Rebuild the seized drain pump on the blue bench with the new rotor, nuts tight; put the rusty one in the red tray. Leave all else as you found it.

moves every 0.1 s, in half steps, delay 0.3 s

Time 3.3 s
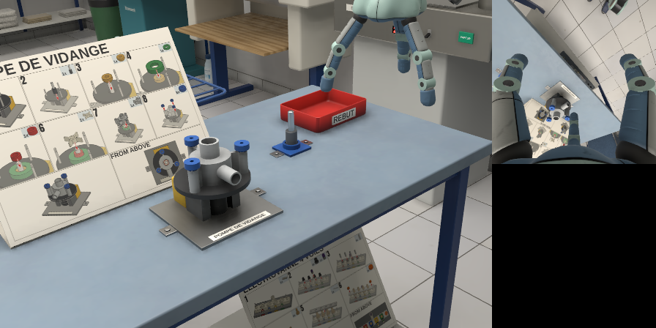C526 R545567442500600500447500415142t500418647i571541647m429541647e605473387

hold
hold
hold
B501499499
B508496491
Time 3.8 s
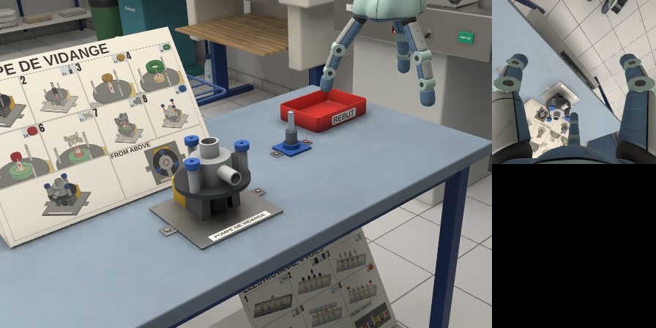C526 R545567442500600500447501415142t500418647i571541647m429541647e604472387

B520490478
R495502504 B533484463
B543478451
B550473444
B552471441
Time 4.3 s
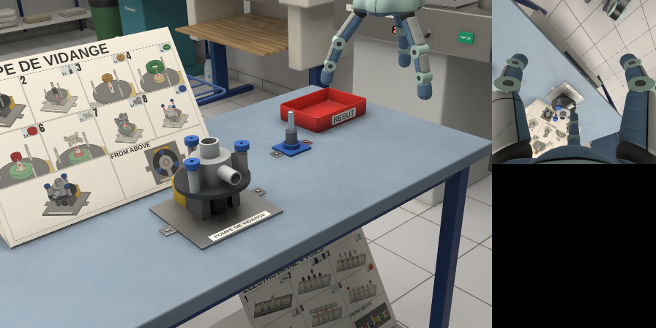C526 R545566450500600501443501418142t500418647i571541647m429541647e603472391

B551472441
B547475445
B539479454
B529485467
B516492482
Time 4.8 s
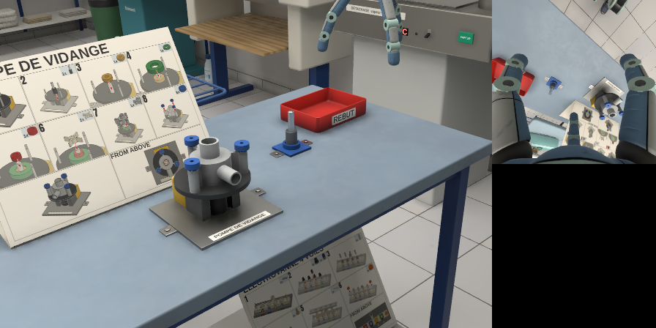C526 R550566494500600500427500432142t500418647i571541647m429541647e595472422

hold
hold
hold
hold
hold
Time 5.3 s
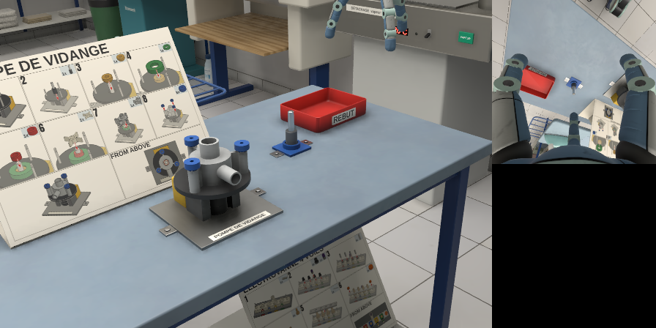C526 R555567510500600500421500438142t500418647i571541647m429541647e593472439

hold
hold
R492502494499538502500t500504500i496498500m504498500
R483506489498578504500t500512500i490494500m510494500
R473508483498592504500i490494500m510494500
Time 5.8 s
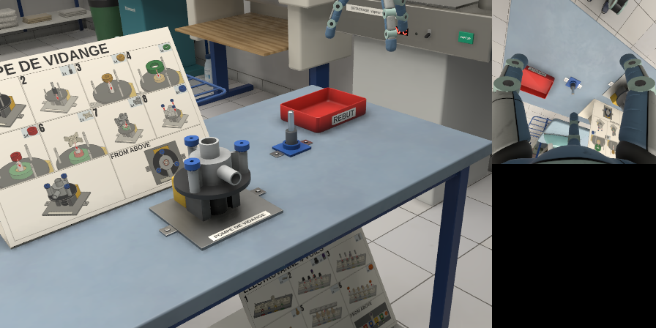C526 R555566510500600500421500438142t500418647i571541647m429541647e593472438

R466510478497594505500t500510499i491495499m509495499
R459512471495592504500t500506500i491495500m509495500
R451514468494592503500t500505500i490495500m510495500
R443518463494592503500t500505500i490494500m510494500
R438520458494594503500t500507500i490494500m510494500
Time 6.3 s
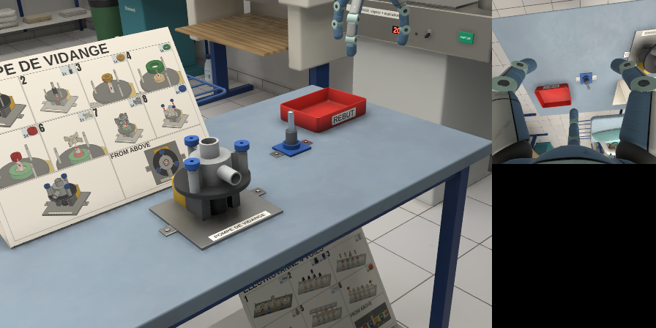C526 R548568506497600500400497505119t500432647i558534647m442534647e592472437

R436520455493594505500t500508500i490494500m510494500
R435518457491594504500t500508500i490494500m510494500
R436518457491592504500t500508500i490494500m510494500
R436520457491592504500t500508500i490494500m510494500
R436520455489592503500t500509500i489494500m511494500
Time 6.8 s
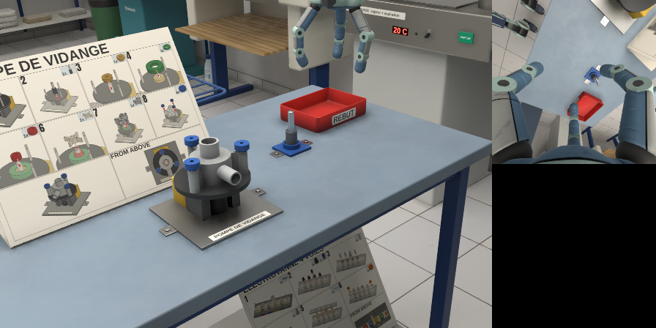C526 R532573495493600498440497580090t500442647i544525647m456525647e589473436

R435520457487594502500t500511500i489494500m511494500
R435520457487594502500t500512500i489494500m511494500
R436520457486594504500t500512500i495497500m505497500
R438518458486592504500t500512500i495497500m505497500
R442516460486590501500t500512500
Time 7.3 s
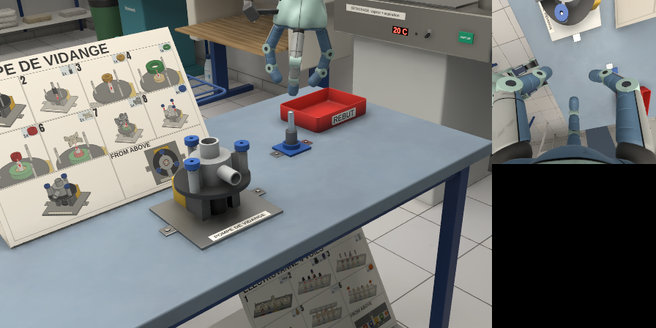C526 R514579483489599497523505597057t500456647i529517647m472517647e582475437

R447516463484592501500t500504498i492495497m508495497
R453514469483594502500t500516494i478487489m522487489
R463510476483592502500t500505499i495497498m505497498
R470508480483590502500t500513496i488493494m512493494
R479508484481592501500t500495504i513507506m487507506
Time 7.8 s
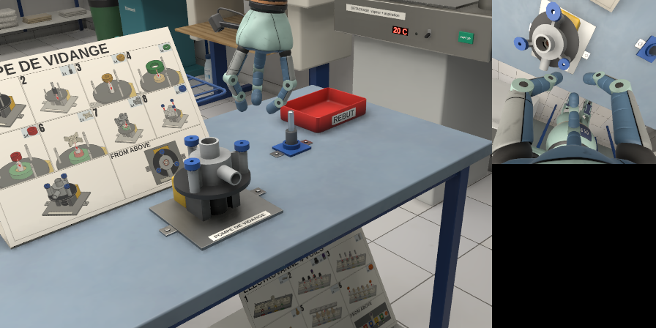C526 R498584472485599496588515544033t500472646i519511646m481511646e574478437

R487506491482584500500t500495503
R493502496488552501500i512507505m488507505
R496500498497520501500
R500500500500504500500
hold
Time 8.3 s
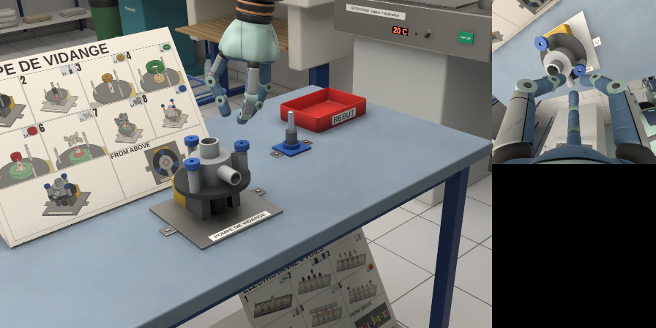C526 R492586468480598495592517465029t500476646i519511646m481510646e571479437

R500502500
R502514501
R504526502
R503534504
R503538504
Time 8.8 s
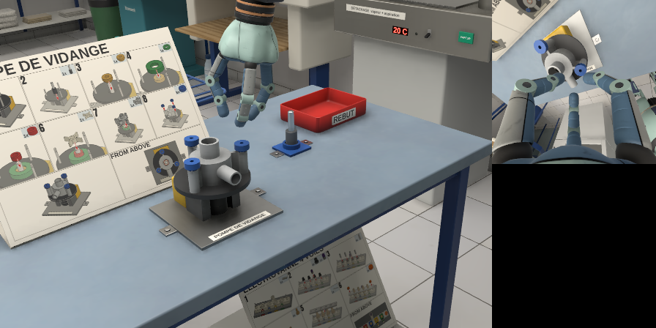C526 R492586468480598495591517461034t500475647i522512647m478512647e571479436

R503536504
R501530503
R502526501
R500522500
R500512500
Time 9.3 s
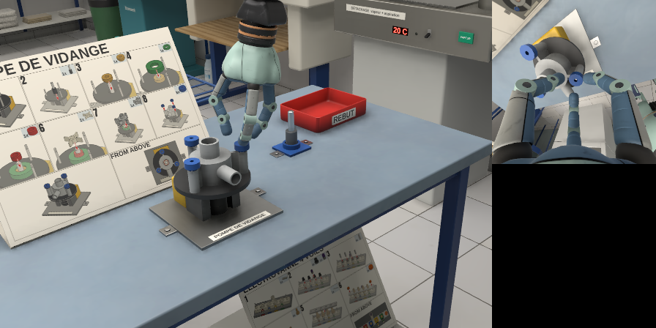C526 R493595469480598495591517461034t500475647i522512647m478512647e568482439

hold
hold
Rt500505500i496498500m504498500
hold
R500500500502498501500t500506500i496498500m504498500
R500500500504488502500t500505500i496498500m504498500
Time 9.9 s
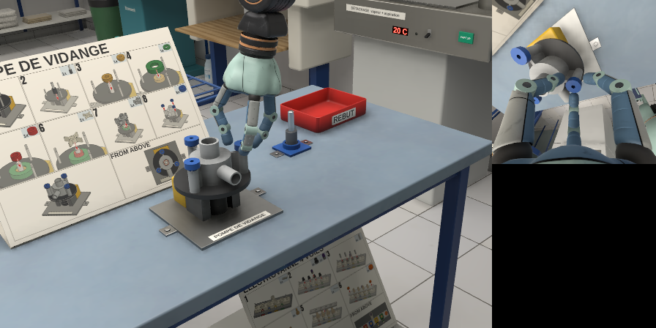C526 R493599469480598495591517461034t500475647i522512647m478512647e566483440

R500500500510448503500t500505500i496498500m504498500
R500500500520406504500t500500499i496497500m504497500
R500500500525388504500t500502499i499499500m501499500
R499500497524386506500t500506497i496497497m506498497
R498502499524382506500t500510496i492495495m510496495
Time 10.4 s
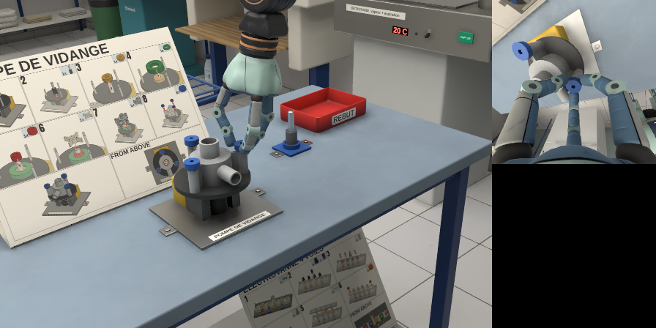C526 R493599469479598495596519478023t500481647i517510647m483510647e566483440

R500502500524384506500t500512496i489493494m512494494
R500500500524386506500t500511496
R500500500524386506500t500510496
R502500501524382506500i489494494
R502500501524384506500
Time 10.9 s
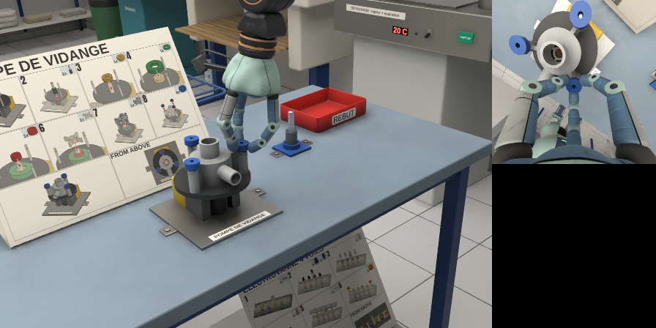C526 R492599468480598495562516577020t500482647i516509646m484509646e566483440

R500500500524386506500
R500500500524384506500
R501502503524384506500
R501502503524384506500
R499502502526382507500
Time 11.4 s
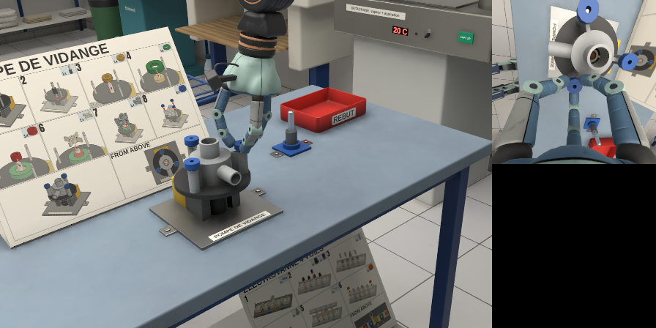C526 R493599468480598495461497592020t500483646i516509647m484509646e566483440

R499502502524384506500t500507497i488493493m513493493
R498502504524386506500
R496502503524384506500
R497500501523384508500
R497500501523384508500
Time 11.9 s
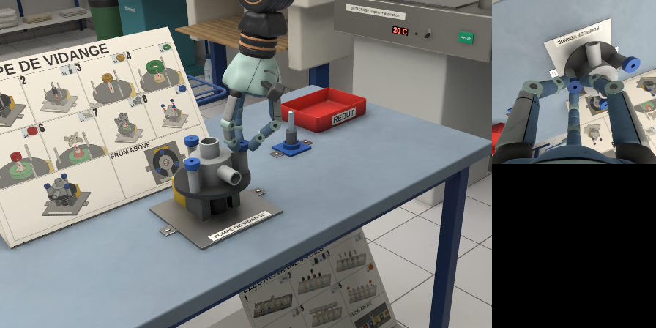C526 R493599468481598495402481505019t500485645i515510646m483510647e566483440

R497500501524384506500t500506498i490494495
R497500501524384506500
R497500501523384508500
R498500499523382508500
R498500499524382506500
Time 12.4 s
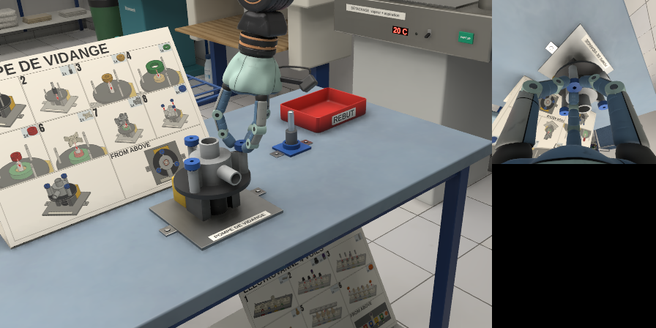C526 R493599469481598496452487413019t500484646i514510645m482509647e566483440

R498502499522390505500t500508497i492495497m516495492
R498502499513432505500
hold
hold
R499502497500500500500
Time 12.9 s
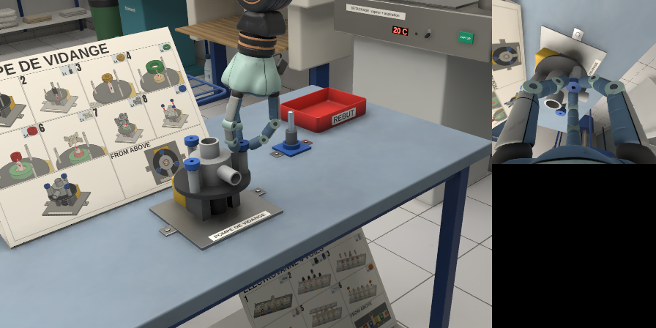C526 R493599469482598496553507416019t500483647i514509645m482508647e565483440

hold
hold
R499502497499502502500t500506497i494497498m512496494
R499500497497504501500t500502499i498499499m504499498
R499500497497506501500t500499500i501501500m499501500
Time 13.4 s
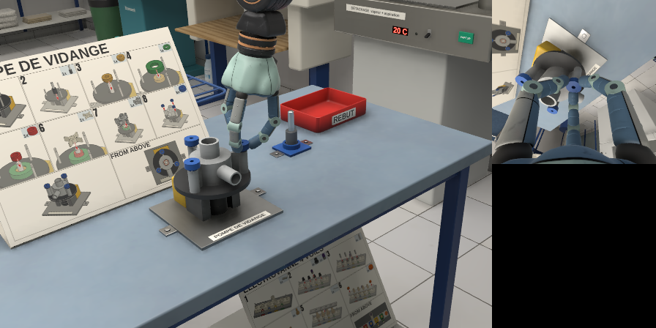C526 R493599469481598496562509422019t500483647i514508645m483509647e566483440

R498500499497514501500t500497500i502502500m497502500
R498496499490554497500t500496500i503502500m496502500
R501494498480594494500i502502500
R500494500478612495500
R500498500478614495500t500499500m500501500
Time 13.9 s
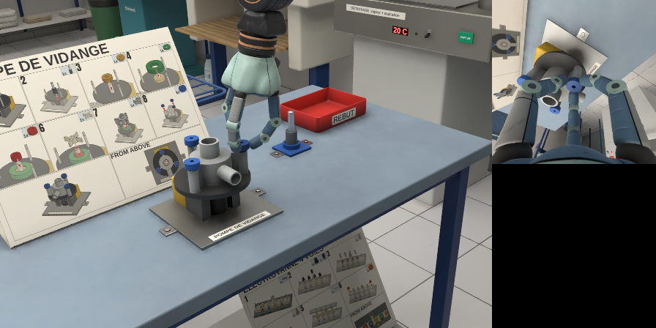C526 R493598469481598496554507416024t500480647i517509645m481510647e566483439

R500500500478614495500i501500501m501500500
R500500500476616494500
R500500500478614495500i501501502
R500500500478616495500i501501501
R500500500476616494500
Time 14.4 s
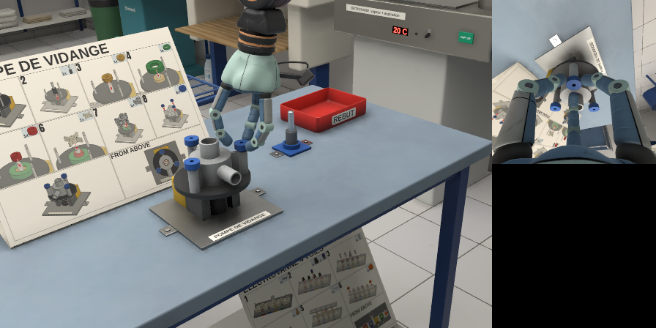C526 R493598468481598496455488412029t500477647i519511645m479511647e566483439

R500500500476614494500
R499500502478614495500
R500500500478616495500
R500500500478614495500
R500500500476616494500
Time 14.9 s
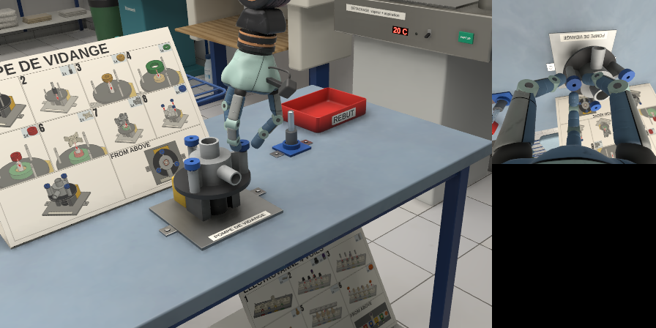C526 R493598468481598496402481502030t500477647i520512647m480511647e566483439

R500500500476616494500
R500500500478616495500
R500500500478614495500
R500500500478616495500
R500500500478616495500
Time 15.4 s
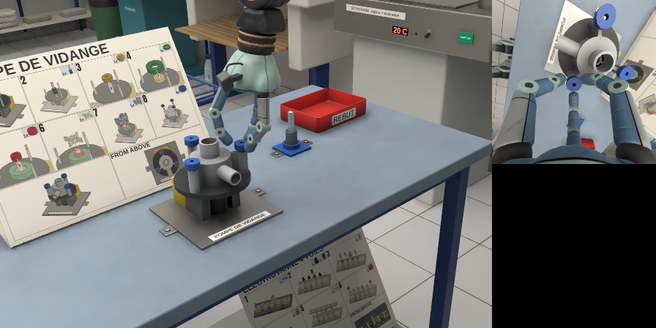C526 R493598469481598495457496590030t500477647i520512647m480511647e566483439

R500500500478616495500
R500500500476614494500
R500500500476616494500
R500502500478614495500
R500502500478616495500
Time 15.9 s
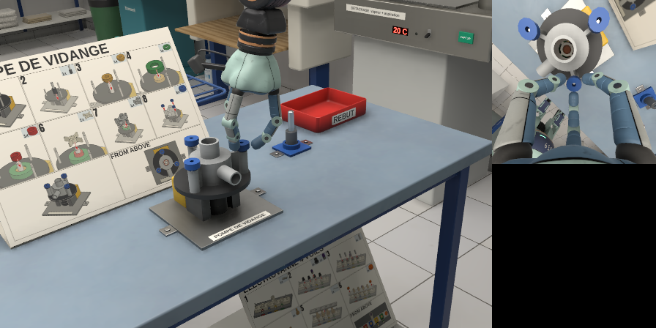C526 R493597468481598496559515579030t500477647i520512647m480511647e566483439

R500504500478614495500
R500506500479608493500
R500506500487568495500
hold
hold
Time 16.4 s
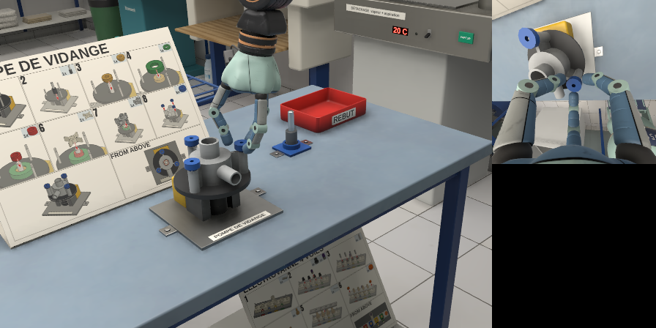C526 R493598469481598496597518482030t500477647i520512647m480511647e566483439

hold
R500500500500500500500t500506500i495497500m505498500
hold
R500500500502498501500t500506500m505497500
R500500500504486502500t500502499i499499499m502499499
R501500498510448503500t500505497i495497497m506497497
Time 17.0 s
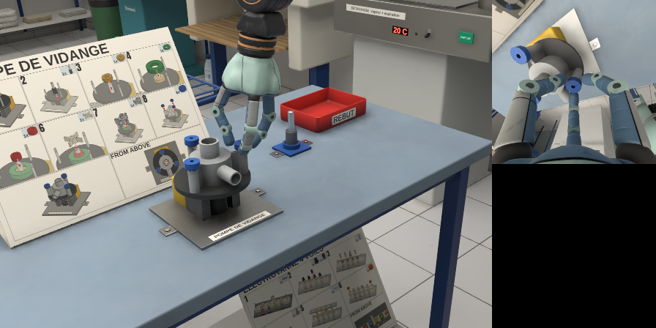C526 R493599469481598496591516462025t500480647i518511647m482510647e565483440

R500500500519408503500t500508496i491494495m510495495
R500500500522386505500t500510495i488492494m512494494
R501498498522384505500
R500498500522384505500i490492495
R500498500522384505500m510494495
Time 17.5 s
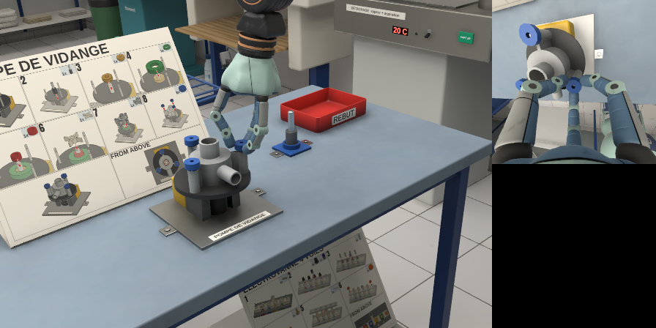C526 R492599469481598496597519511021t500482647i516510646m484509646e566483439

R500498500521386507500
R500498500523384508500
R500500500524384506500
R500500500524384506500
R500500500522384505500i489492494m509494496
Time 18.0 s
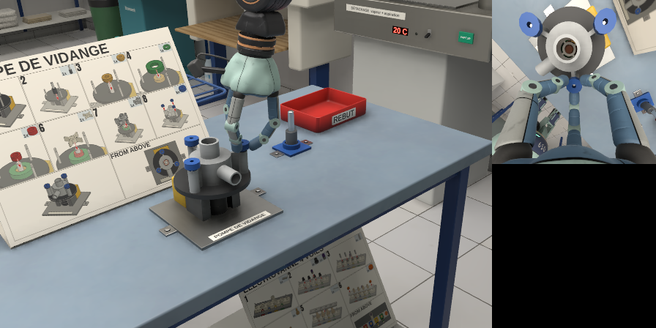C526 R493599468481598495534511593020t500482646i516510647m485509646e565483440

R500500500522382505500
R500500500522382505500
R500500500521384507500t500508497i489491493m510493495
R500500500521382507500
R500500500522384505500
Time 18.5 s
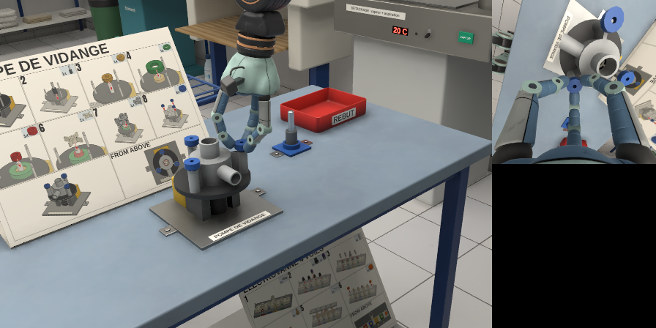C526 R493599468482598496433491573020t500483646i516510647m485510646e565483440

R500500500524382506500
R500500500521384507500
R500500500521384507500
R500500500522384505500t500506498i490489493m512492493
R498500499522384505500
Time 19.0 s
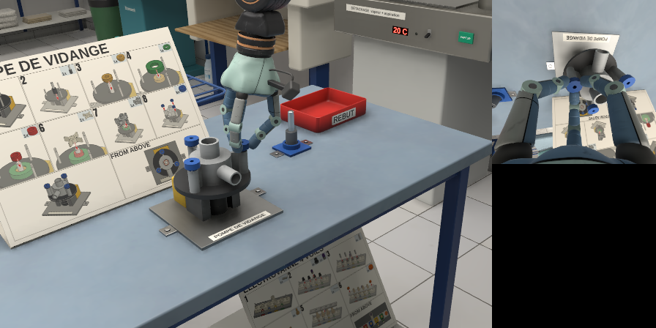C526 R493599468482598496406482471020t500484645i515511647m484510647e565483439

R498500499521384507500
R500500500521384507500i492490494
R500500500521386507500
R500500500522382505500
R499500502520390504500
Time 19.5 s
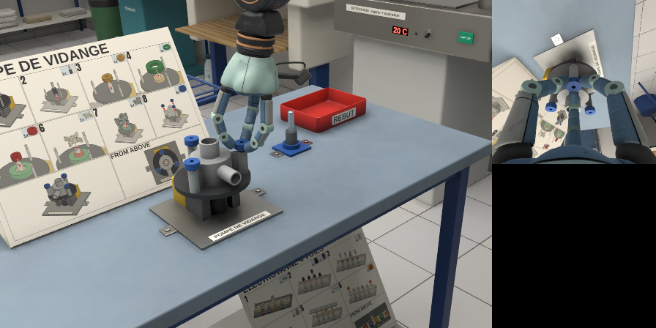C526 R493598468482598496484493402020t500482646i514510646m483509647e565483439

R499500502512432504500t500509497i493492496m512494494
R500500500504476502500
hold
hold
R499500502499502502500t500505498i496496498m506497497
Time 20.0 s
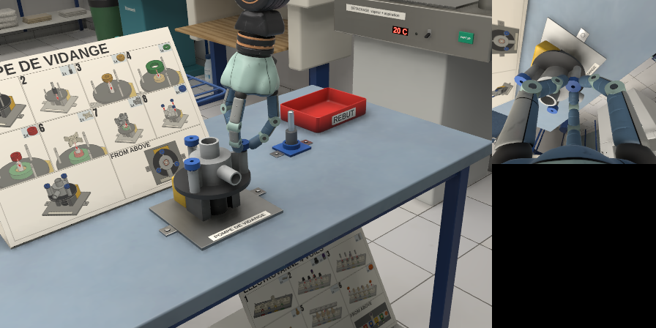C526 R493598468482598496563508423020t500482647i514509645m484509647e565483439

R499500502499504502500t500500499i499500500m500499500
R500500500500506500500t500498500i502501500m498501500
R500498500498514499500t500496500i504502500m496502500
R500496500489552499500
R500492500481592497500i502501500
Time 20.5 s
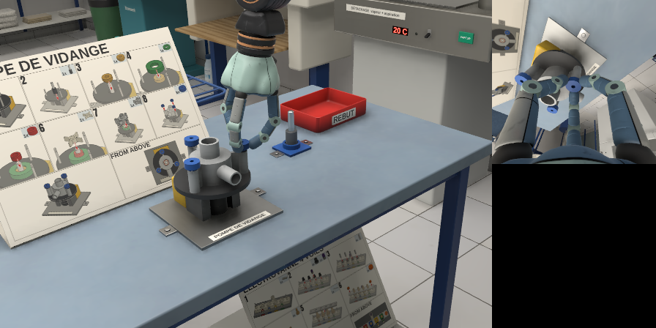C526 R493598468482598496562508422022t500481647i515509645m483510647e565483439

R500494500480612496500t500498500m499500500
R498498499479618493500t500499500i501500501
R498500499479616493500
R500500500478614495500
R502500501478616495500
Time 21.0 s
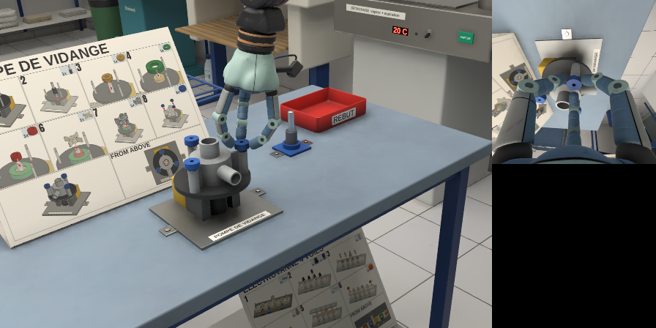C526 R493597468482598496497496400029t500477647i518511645m480511647e566483439

R500500500478614495500i501500500
R500500500478616495500
R500500500479616493500
R500500500479616493500
R500500500478616495500
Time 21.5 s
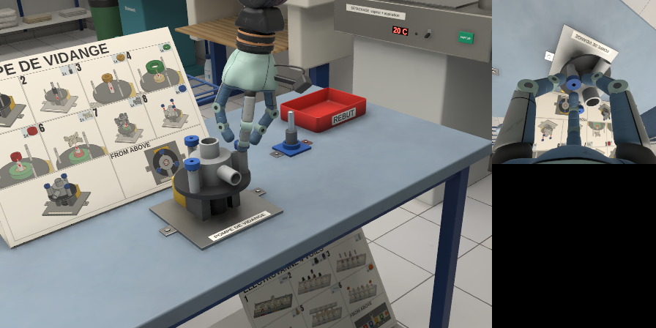C526 R493597468482598496411482458030t500476647i520511646m480511647e566483439

R500500500480616496500
R500500500478616495500
R500500500478616495500
R499500502478616495500
R500500500478616495500
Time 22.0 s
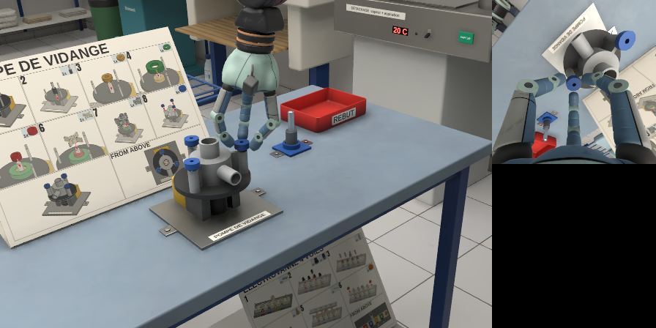C526 R493597468482598496422489562030t500476647i520511646m480511647e566483439

R500500500479616493500
R500500500480614494500
R500500500480618496500
R500500500478614495500
R500500500478616495500
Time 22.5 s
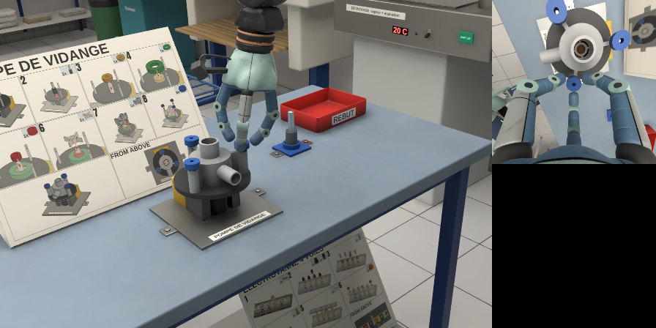C526 R492597469482598495519508598030t500476647i520511646m480511647e566483439

R500502500480614496500
R501504498480614496500
R500506500479616493500
R500506500480608494500
R500504500488568498500
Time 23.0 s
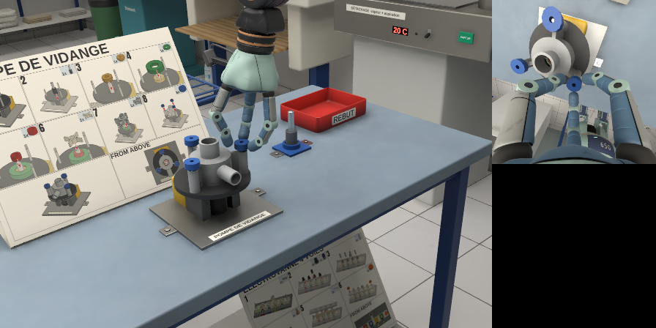C526 R493597468481598496594519527030t500476647i520511646m480511647e566483439

R500502500496524500500
hold
hold
Rt500506499i496498500m505498499
hold
